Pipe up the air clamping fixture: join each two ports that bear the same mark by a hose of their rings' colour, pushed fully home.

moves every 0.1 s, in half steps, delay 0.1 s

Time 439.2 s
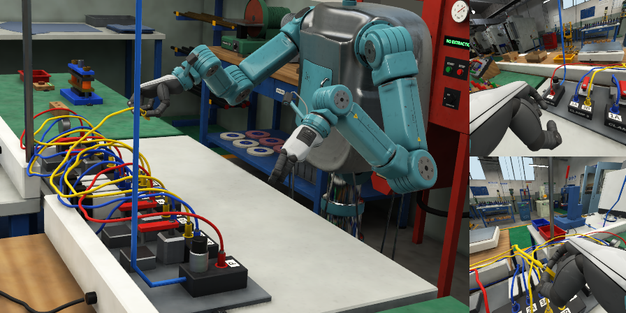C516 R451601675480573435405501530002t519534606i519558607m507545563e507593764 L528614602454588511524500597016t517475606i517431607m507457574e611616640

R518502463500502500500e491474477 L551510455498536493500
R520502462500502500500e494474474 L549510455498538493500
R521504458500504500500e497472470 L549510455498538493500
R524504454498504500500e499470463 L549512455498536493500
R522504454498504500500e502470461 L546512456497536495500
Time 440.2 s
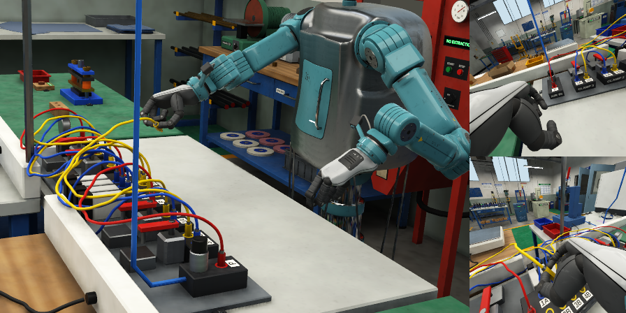C516 R460603655475572435407500536002t519534606i519558607m507545563e506580749 L551619582474593527573501568016t517475606i517431607m507457574e633601630

Re496492499 L502502499
hold
hold
hold
R499500504 L497500503500502500500 B500501501
R495500511500502500500 L490500508 B500502503
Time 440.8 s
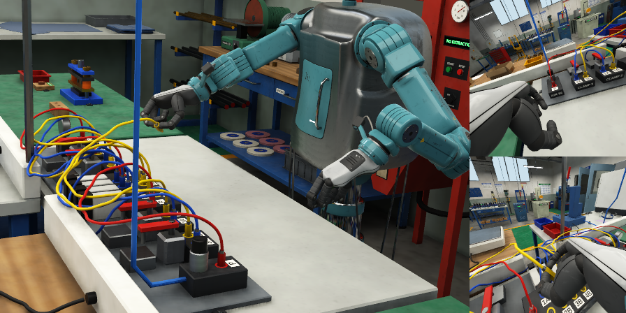C516 R461603655475572435407500536002t518534606i518558607m507545563e506578748 L552619582475593527574500567016t517475606i517431607m507457574e633600629

R488500522 L481500512500502500500 B499504506
R484500531500504500500 L473500518500504500500 B499507510
R479500542500506500500 L465500524500506500500 B499509513
R476500547500506500500e480506540 L458500529500506500500 B499511516
R469500556500508500500e478506548 L450500533500508500500 B498512518
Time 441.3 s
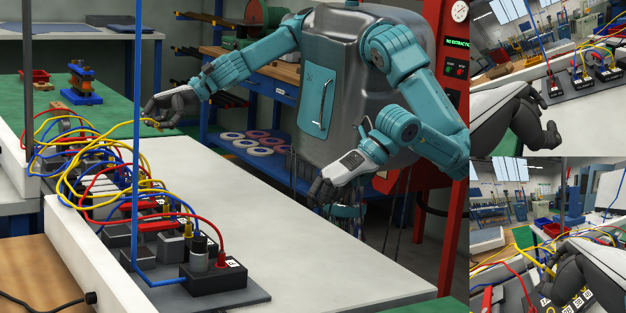C516 R461603655475572435407500536002t518534606i518558607m507545563e504580749 L552620582475593527574500567016t517475606i517431607m507457574e635601627

R467500564500508500500e479508552 L447500538500508500500 B498513520
R468500568500510500500e480510555 L443500539500508502500 B498514521
R466500570500510500500e480508557 L440500541500510502500 B498515522
R464502569500510500500e481508557 L440500543502510500500 B498515522
R466500570500508500500e483508558 L440500543502510500500 B498515521
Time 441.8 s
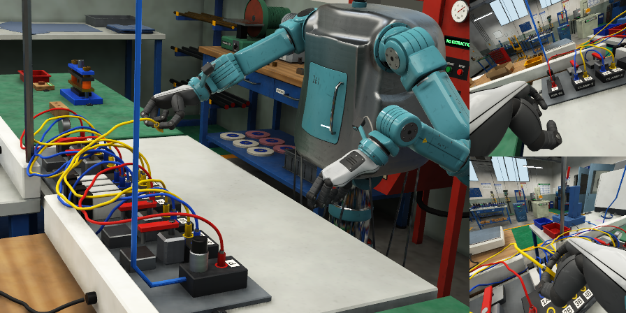C516 R461603655475572435407500536002t518534606i518558607m507545563e500582748 L552620582475593527574501567016t517475606i517431607m507457574e640601619

R466500568500508500500e484506556 L443500539500508500500 B498514521
R467500564500508500500 L448500536500508500500 B498513520
R471500557500508500500 L452500533500508500500 B499512518
R476500547500506500500 L459498531500506500500 B499511515
R480500538500506500500 L465498524500504500500 B499508512
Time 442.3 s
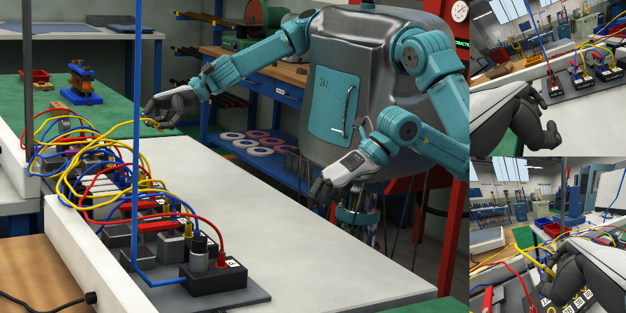C516 R461603655475572435407500536002t518534606i518558607m507545563e498584748 L552620582475593527574500567016t517475606i517431607m507457574e644602612

R486500532 L475500518500504502500 B499506509
R488500522 L483500512 B499504506
R496500509 L492500506500502500500
R496500507500502500500 L495500505 B500501502
R494500515e495494511 L489500510500502500500 B501503504
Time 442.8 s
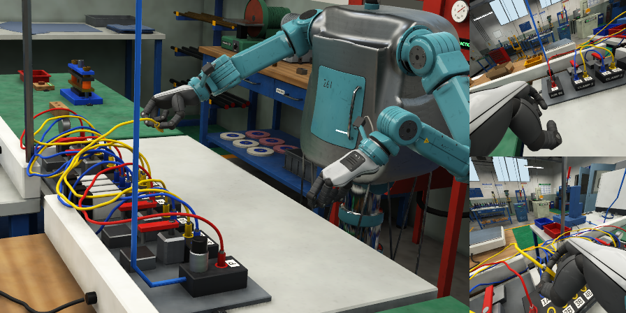C516 R461603655475572435407500536002t518534606i518558607m507545563e498584748 L552619582475593527574500567016t517475606i517431607m507457574e645603609

R489500526500504500500 L482500516 B501505508
R487500534500504500500 L476500521500504500500 B501507511
R482500545500506500500 L468502527500506500500 B501509514
R478500554500506500500 L461500533500508500500 B501511516
R477500560500508500500e493496552 L456500536500508500500 B501513518
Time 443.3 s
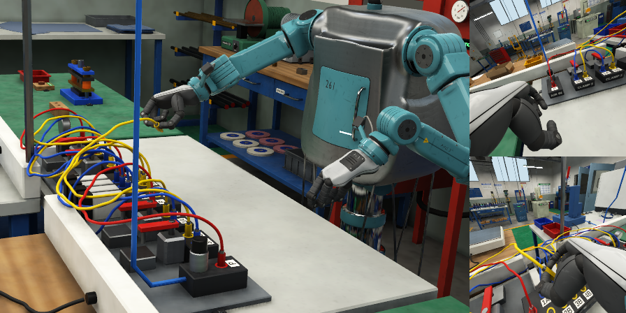C516 R460603655475572435407501536002t518534606i518558607m507545563e496584748 L552620582475593527574500567016t517475606i517431607m507457574e646603607

R475500566500508500500e492494556 L453500540502508500500 B502514520
R474500570502508500500e495494561 L450500543502508500500 B502514521
R471502573500510500500e497496561 L447500546500510500500 B502514522
R471500573500510500500e498494564 L447498546500510500500 B501515522
R474500572500508500500e499494562 L449500545500510500500 B501515522
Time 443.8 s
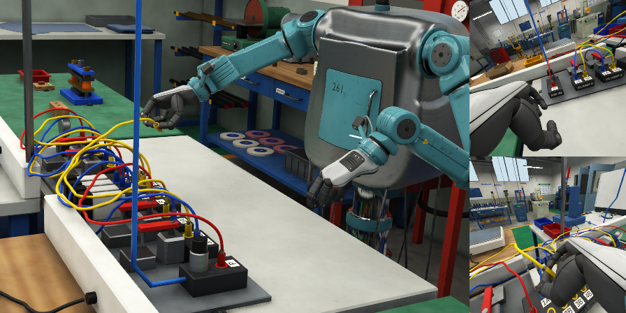C516 R460603655475572435407500536002t518534606i518558607m507545563e495583748 L552619582475593528574500567016t517475606i517431607m507457574e646606602

R475498568500508500500e499490560 L452500542500508500500 B501514521
R476500564500508500500 L453500538500508502500 B502512519
R477500558500508500500 L456500534500506502500 B502511517
R481500551500506500500 L464500530500506500500 B501510515
R485500542502506500500 L471500524500506500500 B501508512
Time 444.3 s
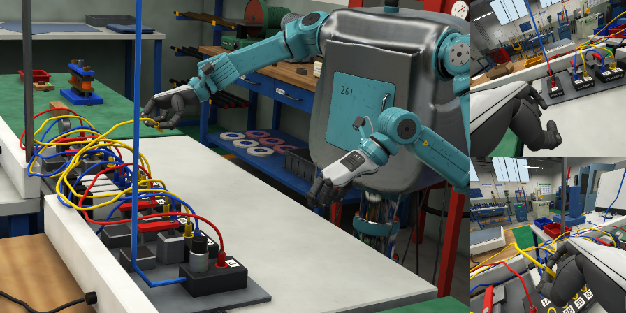C516 R461603654475572435407500536002t518534606i518558607m507545563e495581748 L552619582475593527574501567016t517475606i517431607m507457574e646609599

R488498530 L479500519 B501506509
R491502518500502500500 L486500513500502500500 B500504506
R495502511 L492500506
R498500510 L494498507500502500500 B500501502
R494498517500502500500 L489500512 B501503504
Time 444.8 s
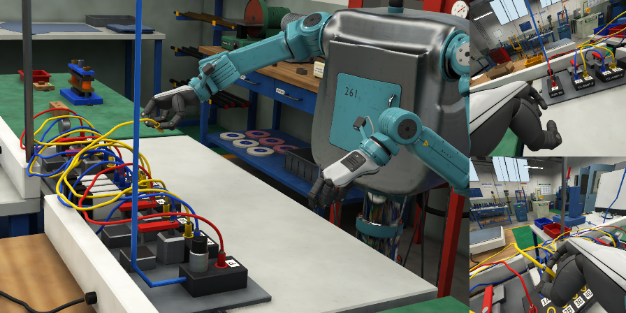C516 R461603655475572435407500536002t518534606i518558607m507545563e496580749 L552620582475593527574500567016t517475606i517431607m507457574e646610598

R491500527500504500500 L482500516500504500500 B502505508
R489500536500506500500e501484535 L476502523500504500500 B503507511
R486500548500506500500 L472500530500506500500 B504509514
R483500560500506500500 L466500537500506500500 B504510517
R481500565500508500500 L461500540500508500500 B504512519
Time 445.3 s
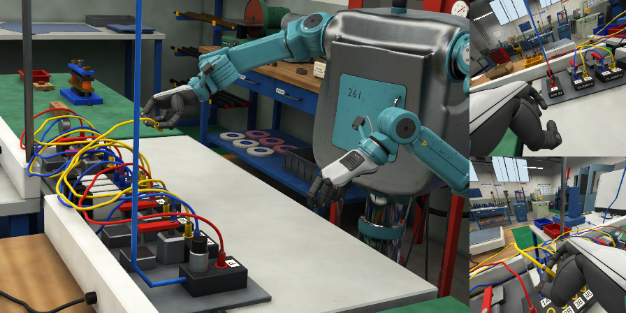C516 R460603655475572435407500536002t518534606i518558607m507545563e495577749 L552619582475593527574500567016t517475606i517431607m507457574e645610597

R480500571500508500500 L456500543500508500500 B504513520
R479500573500508500500 L455500546500510500500 B505513521
R478500577500510500500 L453500548500510500500 B505514522
R477500577500510500500 L452500550500510500500 B505514522
R479500575500508500500 L455500546500508500500 B504513522
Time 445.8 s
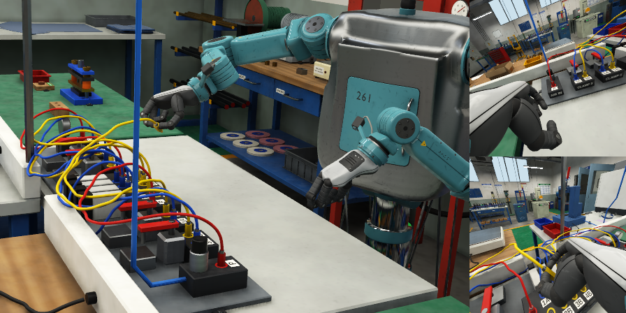C516 R460603655475572435407500536002t518534606i518558607m507545563e497569750 L551620582475593527575500567016t517475606i517431607m507457574e645611595

R480498571500508500500 L458500545502508500500 B504513521
R481498567500508500500 L458500543500508500500 B504512519
R483500558500508500500 L464500536500508502500 B504510517
R485502550500506498500 L470500530500506500500 B503509514
R487500542500504500500 L475500527500504500500 B503507511
